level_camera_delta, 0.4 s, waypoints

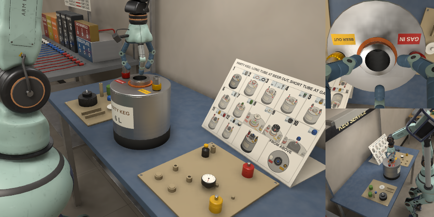R -81 295 945, -1 100 1, -26 -1 97, 62, tips 0 -39 146, 34 19 146, -34 19 146. Base. Camera 556, 0 43 90, 100 -1 0

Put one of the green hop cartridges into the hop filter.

R467469572500500500488t500508499i493496498m508496498 B500500500
